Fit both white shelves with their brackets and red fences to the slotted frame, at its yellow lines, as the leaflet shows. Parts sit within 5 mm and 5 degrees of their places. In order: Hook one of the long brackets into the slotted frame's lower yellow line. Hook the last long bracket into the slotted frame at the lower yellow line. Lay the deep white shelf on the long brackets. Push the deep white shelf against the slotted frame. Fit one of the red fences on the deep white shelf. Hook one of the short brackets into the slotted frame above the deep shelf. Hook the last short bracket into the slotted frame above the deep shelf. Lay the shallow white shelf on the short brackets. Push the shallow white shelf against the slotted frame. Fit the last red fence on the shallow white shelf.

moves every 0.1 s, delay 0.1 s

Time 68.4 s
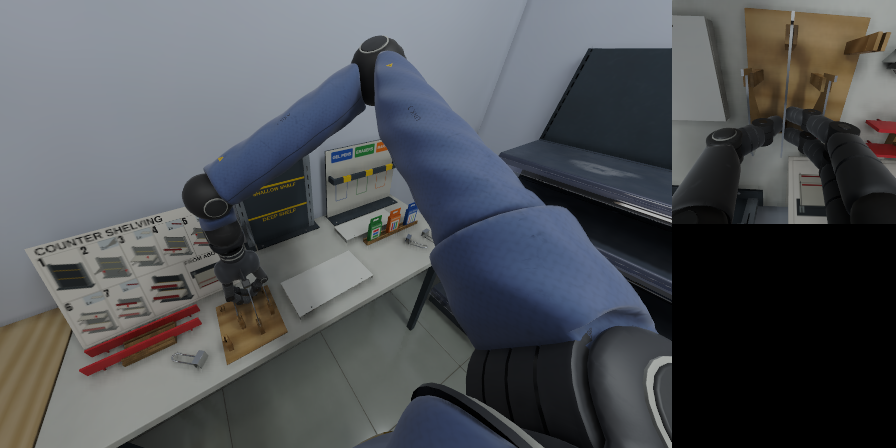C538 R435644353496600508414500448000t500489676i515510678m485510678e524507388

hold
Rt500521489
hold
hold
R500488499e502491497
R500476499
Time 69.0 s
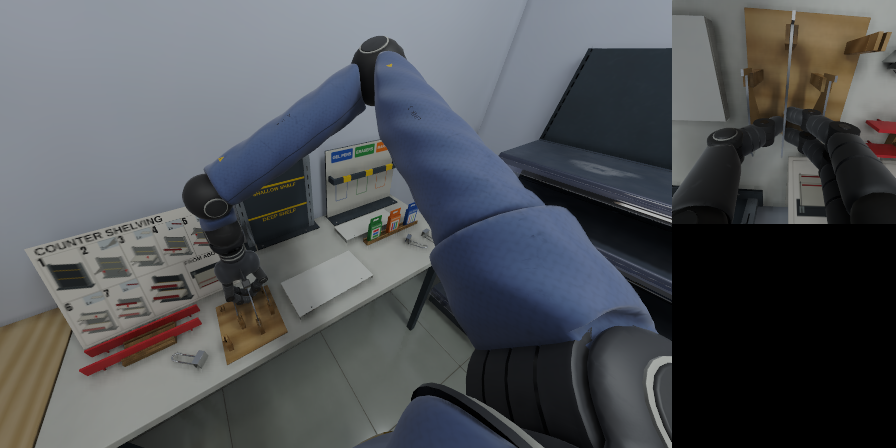C538 R435644352496600507414500448000t500490676i515509677m485509677e524507388

R501464501
R504458505
R511457516e530477494
R518463527e539481496
R523474535499500500500e545491500
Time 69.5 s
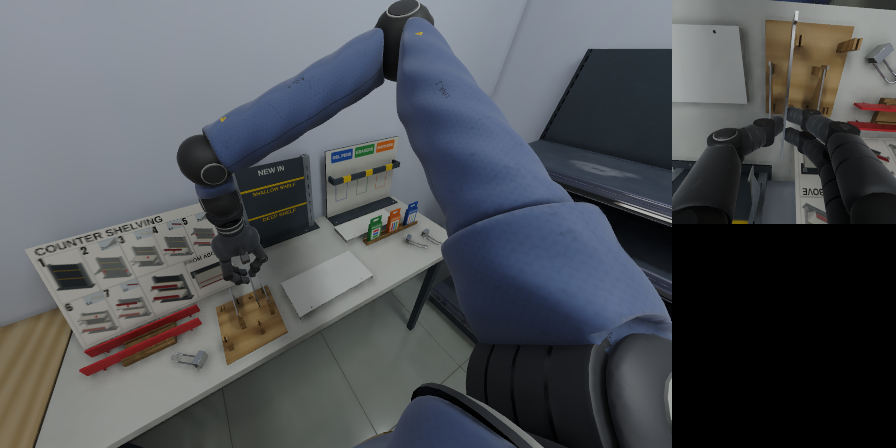C538 R439624358495600508414500448000t500490676i515510677m485509677e534495385

R527485539e546499502
R529493541499500500500e545505503
R530498541499500501500e543509503
R530501541e542511503
R531503541e538512502
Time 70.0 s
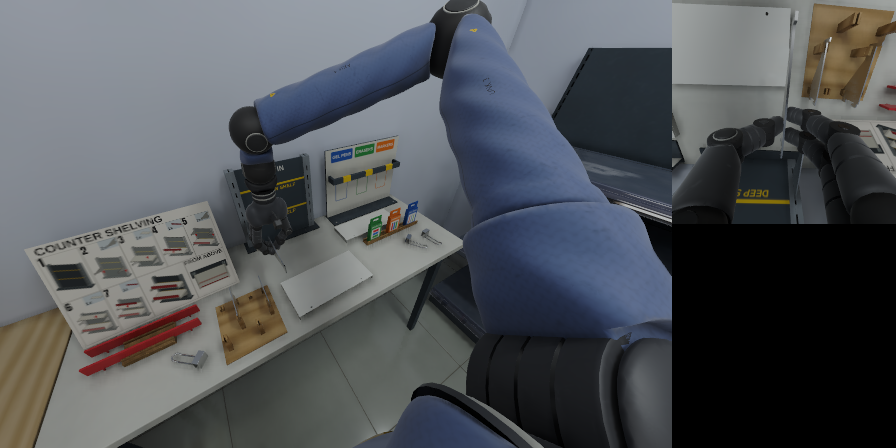C538 R454619381494600505414497448000t500490676i515510677m485509677e558494385

R530505540500500500500e534512501
R528505541e532513501
R527505542500501501500e529512500
R527505543e526511499
R526505543500500501500e521510499
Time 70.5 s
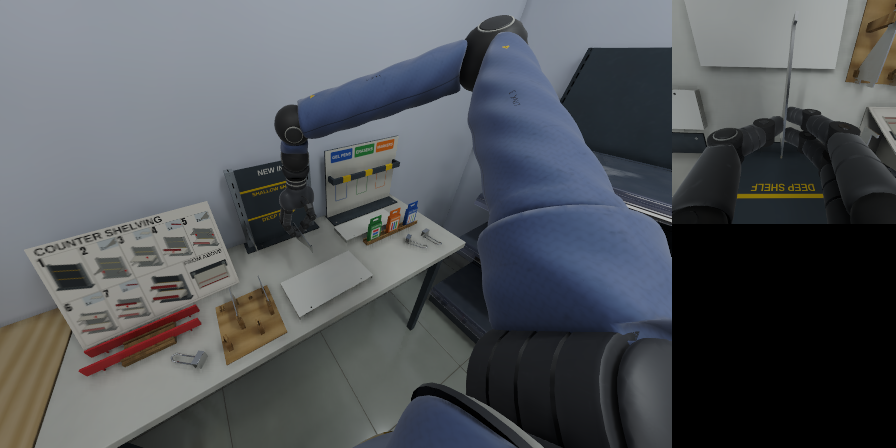C538 R471622404492600504414495449000t500490676i515510677m485509677e577500385

R525505543
R522504545e515520504
R518505546500500500500e511527507
R512505544e501520507
R504502539e492510506
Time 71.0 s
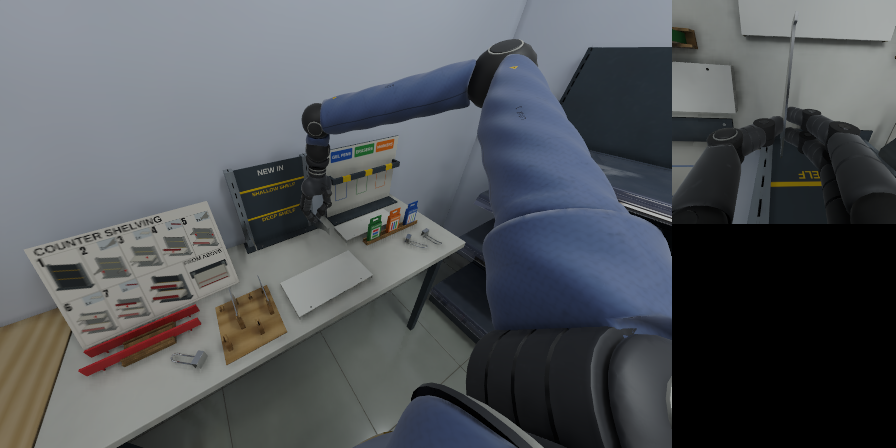C538 R483626430491600502414493449000t500490676i515510677m485509677e586508385

R496499527501500500500e487504505
R493498515e488503504
R494498507e491502503
R496498504
hold
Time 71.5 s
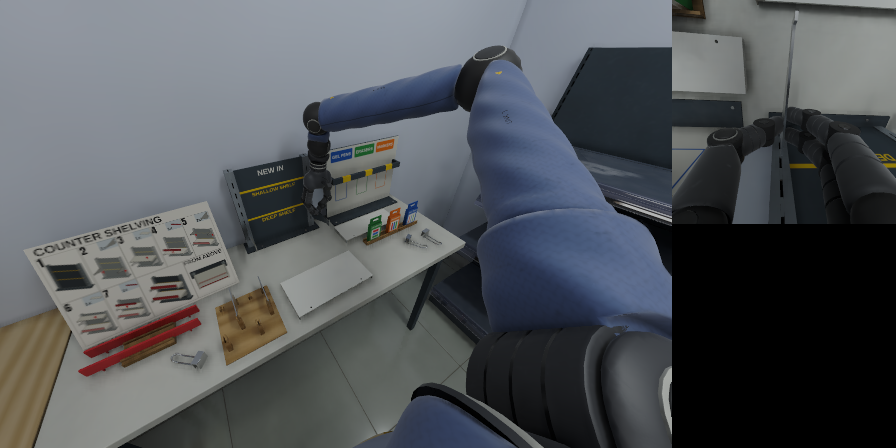C538 R482627442491600503414494449000t500490676i515510677m485509677e582511387

hold
hold
hold
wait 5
R499497501501500499500
R498496503501499498500
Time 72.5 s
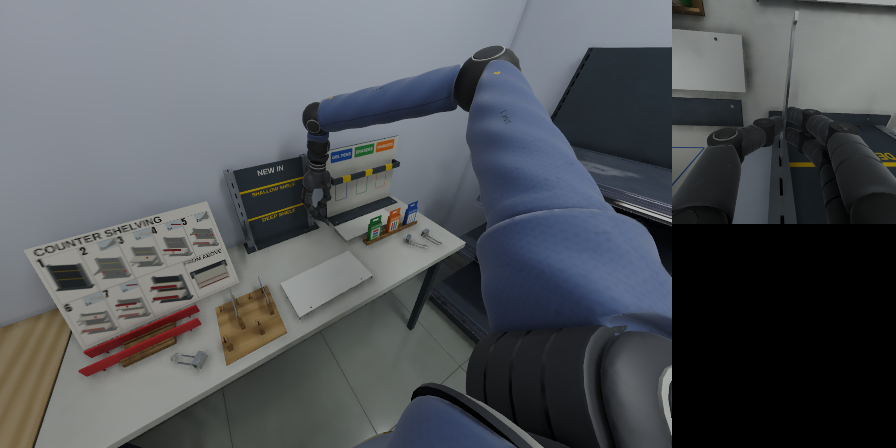C538 R482627442491600503414494449000t500490676i515510677m485509677e581511388

R497496503
R497497503
R498497502
R498497502
hold
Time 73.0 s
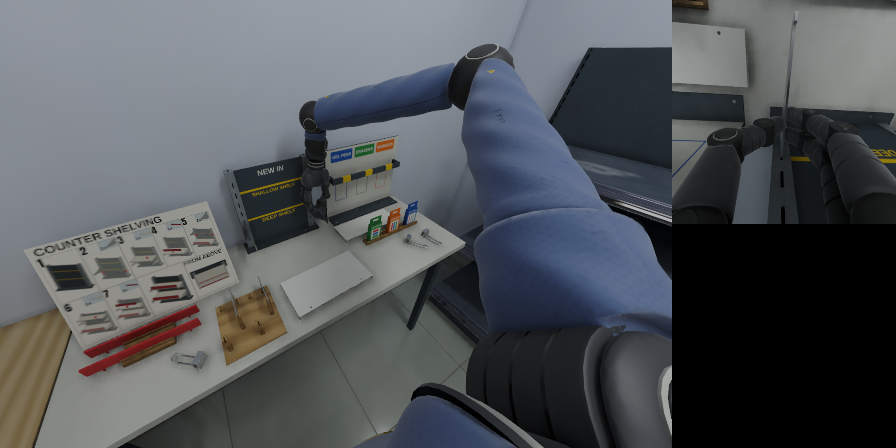C538 R481626444493600504415496448000t500490676i515510677m485509677e578510388

R499498499
R500498498501500500500
hold
hold
R498498500
